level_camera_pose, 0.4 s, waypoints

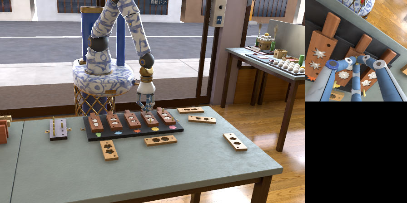R -2 606 1405, 4 100 4, 95 -5 30, 4, tips 0 -9 146, 10 5 147, -9 5 147. Base. Camera 664, 2 37 93, 100 -5 0
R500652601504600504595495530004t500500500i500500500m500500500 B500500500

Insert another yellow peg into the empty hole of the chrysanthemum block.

R500651601502600502595498530011t500496499i503501499m497501499
